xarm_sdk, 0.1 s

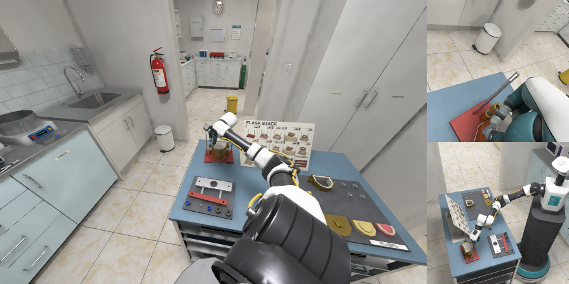R 475 -586 1023, 3 9 -100, 91 -42 -1, 0, tips 15 36 124, 16 56 125, 6 45 63, -10 43 56, -22 42 51. Base. Head -51 38. Camera 45 -73 1558, 50 -61 -62, -77 -63 0
arm.set_servo_cartesian([474.9, -586.3, 1023.0, -179.7, -5.2, 65.3])
arm.set_gripper_position(0)
arm.move_thumb(15.4, 36.0, 124.1)
arm.move_index(16.5, 55.9, 125.4)
arm.move_middle(6.3, 45.0, 62.6)
arm.move_ring(-10.0, 43.2, 55.7)
arm.move_little(-21.9, 41.7, 51.0)
base.move(0.0, 0.0, 0.0)
head.move(-50.6, 38.0)

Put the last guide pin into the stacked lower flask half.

arm.set_servo_cartesian([495.0, -607.6, 1017.2, -179.3, -5.4, 65.3])
arm.move_thumb(17.6, 47.0, 120.8)
arm.move_index(18.0, 45.5, 121.3)
arm.move_middle(6.3, 44.9, 62.4)
arm.move_ring(-10.1, 43.5, 55.5)
arm.move_little(-21.5, 41.7, 51.0)
base.move(0.0, -0.1, 0.0)
